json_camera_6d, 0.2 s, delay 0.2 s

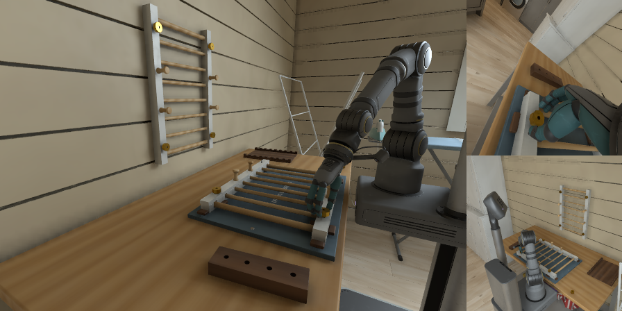R 205 121 521, -2 97 23, -82 12 -56, 36, tips 13 15 104, 20 63 105, 5 64 105. Base. Camera 309, 0 -97 -24
{"arm": {"position": [0.205, 0.121, 0.521], "rotation": [0.575, 0.202, -0.793, -0.818, 0.120, -0.562], "gripper": 0.036, "thumb": [0.013, 0.015, 0.104], "index": [0.020, 0.063, 0.105], "middle": [0.005, 0.064, 0.105]}, "base": [0.000, 0.000, 0.000]}

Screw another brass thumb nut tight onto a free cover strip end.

{"arm": {"position": [0.205, 0.120, 0.519], "rotation": [0.902, 0.108, -0.418, -0.432, 0.230, -0.872], "gripper": 0.036, "thumb": [0.013, 0.015, 0.104], "index": [0.020, 0.064, 0.105], "middle": [0.005, 0.064, 0.105]}, "base": [0.000, 0.000, 0.000]}
